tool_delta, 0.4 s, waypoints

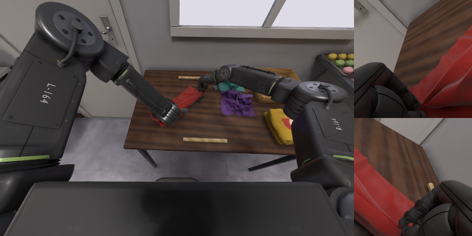R 142 510 515, -5 100 5, -74 -7 67, 0, tips 13 33 104, 21 41 105, 3 40 105, -11 38 102, -23 40 92. L -79 516 334, -7 100 6, 51 9 -86, 0, tips 13 -30 104, 14 -42 105, 5 -41 105, -10 -38 102, -23 -40 92. Base. Head 0 58. Camera 1336, 0 85 53, 100 0 0

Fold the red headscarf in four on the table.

R502484525507500500500t502516494i495490495m501495498l500500500 L504520522492502500500t502483493i503512495m500506497r500500500l500500500 B500500500 E500500
